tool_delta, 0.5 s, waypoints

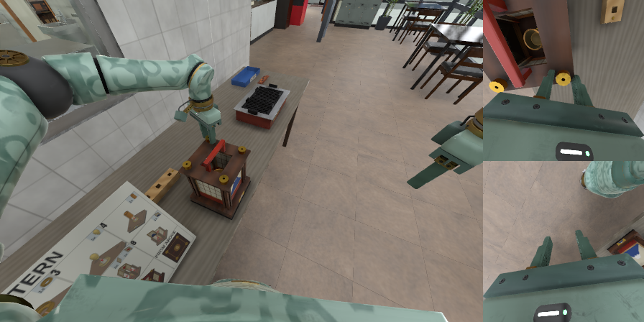R 390 285 193, 1 100 1, -90 1 -43, 46. L -116 385 432, -1 100 -1, -69 0 72, 34. Base. Camera 1416, 0 77 64, 100 0 0

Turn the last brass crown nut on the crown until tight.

R500500500 L501499500500500379500 B500500500
